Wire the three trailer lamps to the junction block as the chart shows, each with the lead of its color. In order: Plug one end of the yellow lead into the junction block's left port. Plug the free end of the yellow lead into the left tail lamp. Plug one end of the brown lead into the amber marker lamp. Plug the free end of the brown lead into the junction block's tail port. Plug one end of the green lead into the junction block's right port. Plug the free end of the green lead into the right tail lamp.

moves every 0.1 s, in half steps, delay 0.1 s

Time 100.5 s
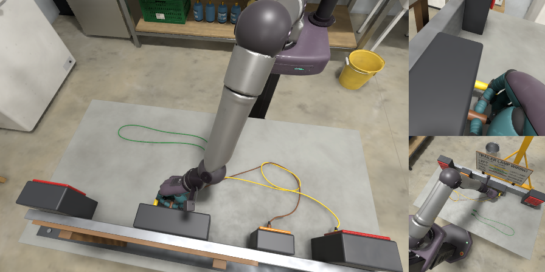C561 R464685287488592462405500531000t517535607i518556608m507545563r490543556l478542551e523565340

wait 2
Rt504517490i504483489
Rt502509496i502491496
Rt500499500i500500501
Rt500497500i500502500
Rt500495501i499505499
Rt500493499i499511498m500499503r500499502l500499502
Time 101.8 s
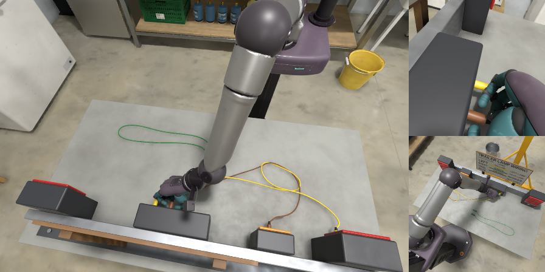C561 R464685287488592462405500531014t517527607i517568607m507543570r490540562l479539555e523565340

R510460539496492501500r500500502
R517450554494480499500r500500502l500500502
R527452564492470500500m500500501r500500502e520430531
R529464565491464498500r500500502e481436549
R531476561491460498500
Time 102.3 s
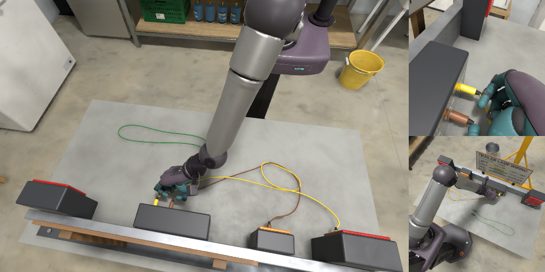C561 R466678294491591459403500522013t517527606i517567608m506543574r490540564l478539559e526556343

R531486553489458496500
R533488551487454496500
R538488558485446497500
R544488567483438497500
R548494578483428497500
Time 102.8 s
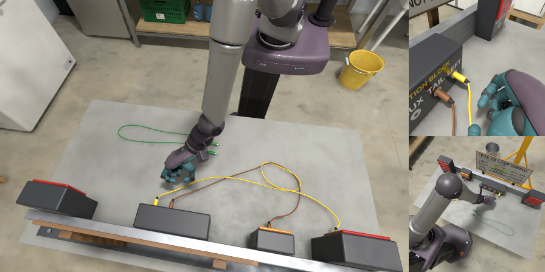C561 R473675305505588452400502493013t517527606i517567608m506543574r490540566l478540559e511547359

R552498585485422497500
R549506592487420496500
R548510594489420498500
R541516594494424499500
R537520593496428501500e439548655
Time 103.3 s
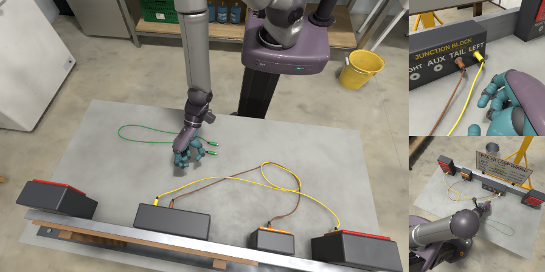C561 R484675322532583454417502445013t517527606i517567608m506543574r490540566l478540559e487550390

R533524591498430502500e462538616
R531528594499432504500e479526569
R533530591501434504500e491514524
R531528584502440502500e497508495
R526524570502450502500
